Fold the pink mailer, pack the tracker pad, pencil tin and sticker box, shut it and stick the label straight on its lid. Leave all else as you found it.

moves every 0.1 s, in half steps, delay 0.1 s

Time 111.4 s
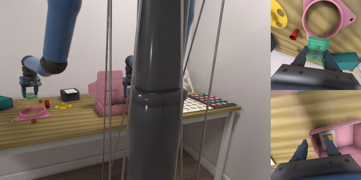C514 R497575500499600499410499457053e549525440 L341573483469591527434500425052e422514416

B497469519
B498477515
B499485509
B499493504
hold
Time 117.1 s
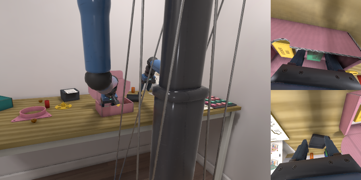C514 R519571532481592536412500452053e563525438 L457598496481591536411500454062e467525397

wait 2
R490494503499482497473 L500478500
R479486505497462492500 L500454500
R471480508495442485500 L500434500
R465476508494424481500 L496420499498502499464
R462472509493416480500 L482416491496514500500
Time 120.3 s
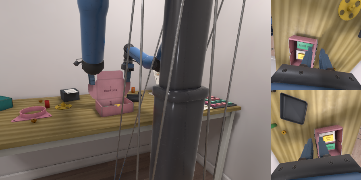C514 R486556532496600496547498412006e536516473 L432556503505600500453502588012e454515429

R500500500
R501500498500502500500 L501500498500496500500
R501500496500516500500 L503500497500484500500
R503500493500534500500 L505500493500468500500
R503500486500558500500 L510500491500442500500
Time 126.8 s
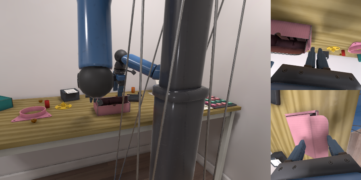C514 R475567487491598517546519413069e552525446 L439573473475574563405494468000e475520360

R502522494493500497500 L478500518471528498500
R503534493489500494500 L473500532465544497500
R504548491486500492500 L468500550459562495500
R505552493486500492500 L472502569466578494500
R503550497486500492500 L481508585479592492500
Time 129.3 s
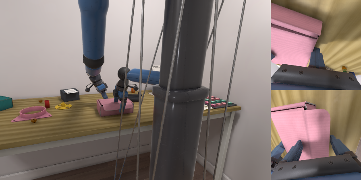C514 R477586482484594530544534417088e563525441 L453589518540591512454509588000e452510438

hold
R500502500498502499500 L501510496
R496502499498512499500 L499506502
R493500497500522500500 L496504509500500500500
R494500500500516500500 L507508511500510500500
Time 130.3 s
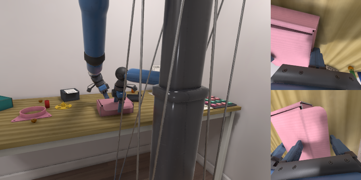C514 R476586482487594532535534413088e561525442 L456591519540591508463508593000e452507443

hold
hold
R499500502491500496500 L501500496
R499498502485498494500 L502500494
R498498506 L502500494498498499500
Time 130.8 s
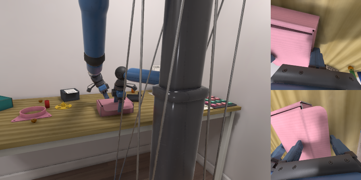C514 R476585482489596526536528411088e559525442 L456591518540591508463508593000e452508442

R497498507500500500500
R496500511515500506500
R492500514529500513500
R491494518531502514500
R490488522525502512500
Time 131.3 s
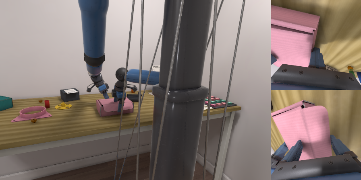C514 R475585484484590540534543416088e562525441 L456590518540591508463509592000e452508442

R488486525516500508500
R487484529509500505500 L501502496
R485482529500500500500
R486482527491500496500 L501500496500500500500
R490480522483500494500
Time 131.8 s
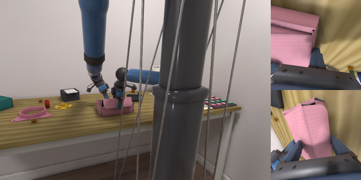C514 R473582491483589542534546418088e559525442 L456590518540591508463508592000e452508442

R492480516479500492500
R492486516483502494500
R490494520489502496497
R490500520491500496500
R492502516491500496486
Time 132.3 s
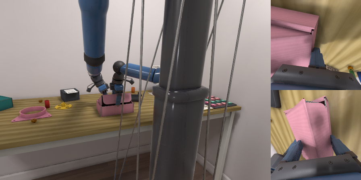C514 R471579495488595528536531412088e551525446 L456590518540591508463508592000e452508442

R495506507487502495500
R503514493479502492506
R507516488474500490500
R508516486472500489500
R504516489476500491500 L493492506
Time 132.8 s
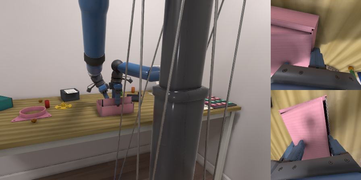C514 R471581494495599511537512408081e545523450 L456591518540591508463508592000e452508441

R502516494483500494500 L484480509
R501512498487500495500 L467454502
R503510497489500496500 L449438494503500503536
R501508498 L426458502518494515500
R501508498 L407484520535488526500
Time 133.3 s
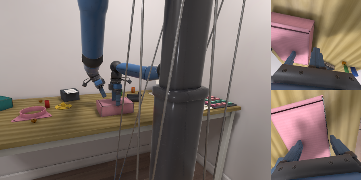C514 R472584493499600500538501407088e541522453 L445580519536592514461501592006e450511437

R501508498 L397496529543484533500
L396496531544484536500
L396496531544484536500
L394494531546484537500
L394492531546484537500
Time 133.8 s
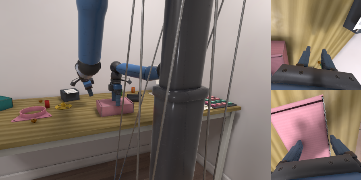C514 R471584493499600501538501407088e541522453 L416579527502584554456452576036e450517424

L395492529544484536500
L398490528544484536500
L405490524541484533500
L423490518529488524500
L443494510517494513500
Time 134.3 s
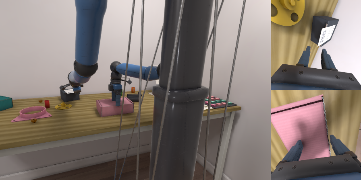C514 R471584493499600501538501407088e541522453 L391576534472555579467418546036e446516424

L470498506508496507500
hold
L500500500500500500500
L500500500
hold
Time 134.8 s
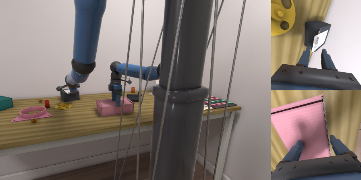C514 R471584493499600501538501407088e541522453 L387576535470551580468415542036e444515425

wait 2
R503498499
R503490499498500499460
R500478500498500499460
R501468503500500500460
R517474523
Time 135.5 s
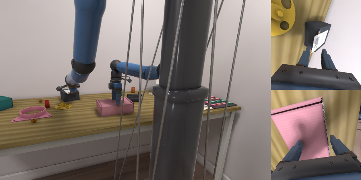C514 R472580493499600500538500407084e541522453 L387576535470551580468415542036e444515425

R534484547500498500460
R540488558500498500460
R539488560501498498473
R538490557501498498500
R535490554500498500500
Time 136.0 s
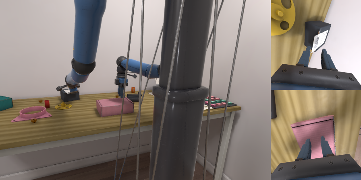C514 R482576508500600500539500408028e543522457 L387576535470551580468415542036e444515425

R531492544500498500500
R523494530
R511496515
hold
hold
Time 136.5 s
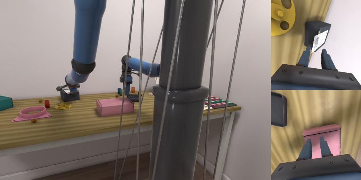C514 R487575515500600500540500408028e544522459 L387576535470551580468415542036e444515425

R500500500
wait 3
R499498497
hold
hold
R500500500
hold
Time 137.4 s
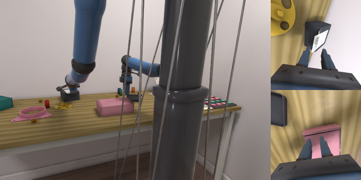C514 R487575515500600500540500408028e544522459 L387576535470551580468415542036e444515425

hold
R500498500e499510502 L500498500e504514495
Re497520501 Le506526489
Re497528501 Le509536488
Re497530503 Le506538489
Re497530503 Le506538489
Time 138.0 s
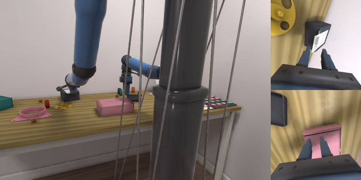C514 R487575515500600500540500408028e543528459 L387576535470552580468415542036e445522423

Re497526503 Le505532491
R500500500e497520503 L500500500e504524495
Re497512501 L500500500e501514498
hold
hold
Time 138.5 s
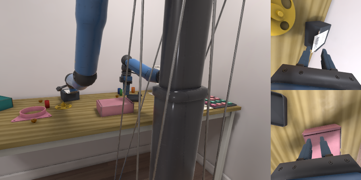C514 R487575515500600500540500408028e543532460 L387576535470552580468415543036e446528422

hold
hold
R504502501500498500500 L499512502
R506504502 L495524507
L491524512
L487516517
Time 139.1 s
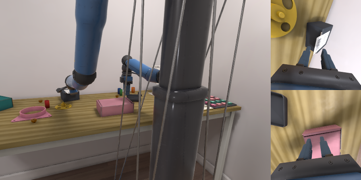C514 R488575515500600500541500409028e543532460 L386580536470551580468415542036e444526425

L484508520
L485504518500500500464
L491500512
L495498507
hold
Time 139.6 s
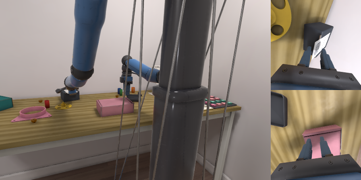C514 R487575515500600500541500409028e543532460 L383581540470551580468415542017e441522430

L500496500
L500496500
hold
hold
L503512497
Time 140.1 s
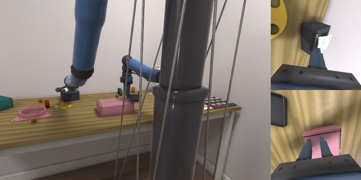C514 R488575515500600500541500409028e543532460 L382579541469550581469414541000e441522430

L504504495
L504492495
L505468491
L506444489
L509430486
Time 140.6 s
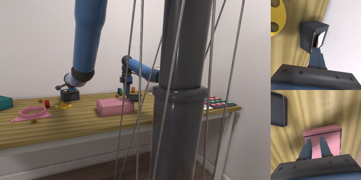C514 R487576516500600500541500409028e543532460 L383572540470551580468415542000e443525427

L517422483
L543430478500504500500
L570444469500506500500
L584458463500508500500
L591466462500508500500
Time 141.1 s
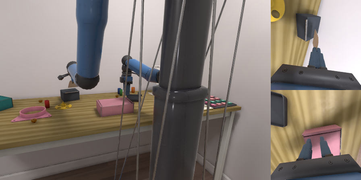C514 R487575515500600500541500409028e543532460 L397555532473552581470415544000e452531415

L593478458502508501500
L595492457503508499500
L595504459501508498500
L595512459500508500500
L595516459500508500500
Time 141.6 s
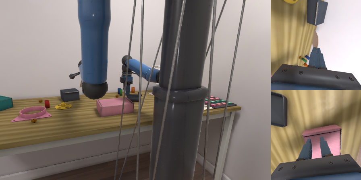C514 R488575515500600500541500409028e543532460 L423553520478551583473415546000e464536397

L595516459500508500500
L595514459500508500500
L595514457500508500500
L594514456501508498500
L593516458501508498500
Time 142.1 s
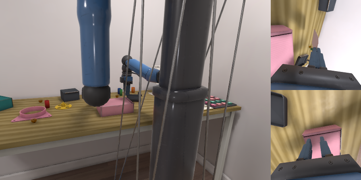C514 R488575515500600500541500409028e543532460 L449557508484552584476415547000e468535379

L592516460500508500500
L587512462500508500500
L570510469500506500500
L552508477
L526504486
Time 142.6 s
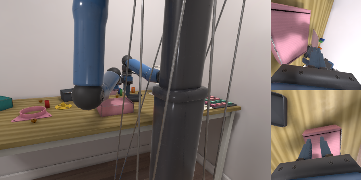C514 R488575515500600500541500409028e543532460 L469561498488551585479415548000e463534369

L508500497
hold
hold
L499514502
L501524503
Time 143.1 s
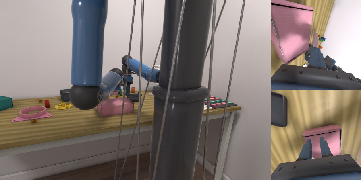C514 R488575515500600500541500409028e543532460 L470562498488552585479415549000e463534369

L502524501
R496498499 L501522496502500501500
R481496493 L502522490509500504500
R465494485 L506522485517500506500
R455496479 L507526481520500510500
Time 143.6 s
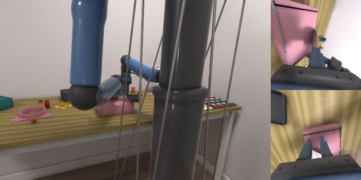C514 R484575514500600500541500409028e541532460 L471568496487545588481412543000e462533367

R449498476 L507528481522500510500
R449504476 L506530485522500510500
R453508478 L506530489522500510500
R454510480 L506530489522500510500
R463516484 L505528491521500508500
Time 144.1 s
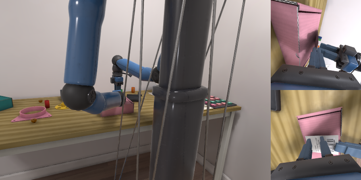C514 R470576508500600500541500409028e534530461 L473577492483525595490403524000e459532366

R475522488 L504524495517502506500
R488528493 L503512497509502504500
R497528497 L500502500504500501516
R500524500 L499496502
R502518501 L499494504
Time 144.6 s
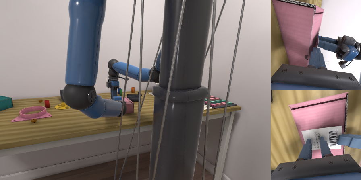C514 R466583506500600500541500409028e532529461 L473580491483517597493401516007e459533368

R502512501 L499492502
L501494498
L503492486
R501504498 L504494474
R503492497 L488494463
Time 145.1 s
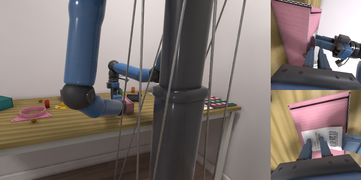C514 R466584506499600500541501409028e533529461 L474578488483517597493401516016e457532365

R505482493 L474490462498500499534
R504482489 L472490472491500496500
R506490485 L479492488483498494500
R508494486 L482492496482498491500
R507494488 L484492496482500491500
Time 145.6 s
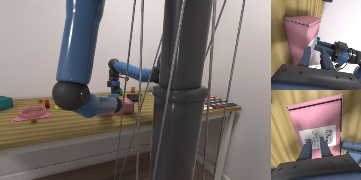C514 R468581503500600500541500409028e534530459 L467576482484527595489404526046e457529356

R506496489 L483492494482500491500
R507496488 L481492495481500493500
R506496485 L482490496483500494500
R505494487 L483490494484500492500
R505496487 L479490494480500490500
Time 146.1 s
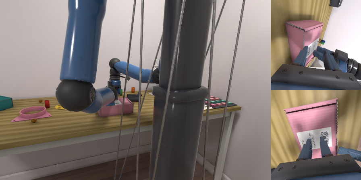C514 R469579500500600500541500409028e537531457 L462573481486544589481411541050e463528352

R508502484 L472488494476500489500
R510506480 L469486492475500488500
R510508480 L464484493475502488500
R509510482 L462482492473502488500
R508514486 L449478489467500485500
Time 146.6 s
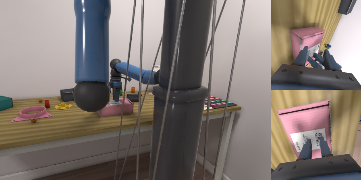C514 R472581495500600500541500409028e540533454 L453569479493565576473426561050e474529357

R503516493 L432472487460500483500
R501516498 L434472488463500484500
R500514500 L450478490471500487500
R500508500 L473490492483500494500
R501502498501500498522 L491498496494500498500
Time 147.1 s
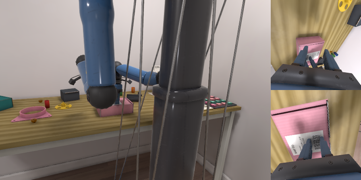C514 R472584494500600500541500409028e541533453 L439563476502584555465449579050e474535376

R503486499
R504468501
R517456511501502503500
R539452517501508503500
R557458524505518504500
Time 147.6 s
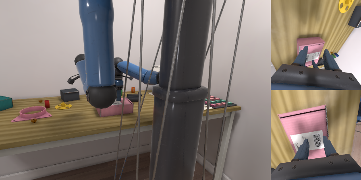C514 R476576495499600501538501408050e543533453 L439563476503584554465450579050e474535376

R567468532511528506500
R572474531511532506500
R568476530511532506500
R554482527509526505500
R542486520507518503500
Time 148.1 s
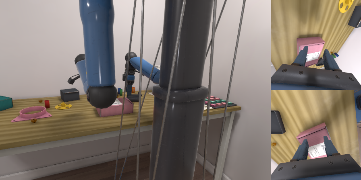C514 R494568503494599511512511401050e555536447 L439563476503584554465450579050e474535376

R524492511504510501500
hold
hold
hold
hold
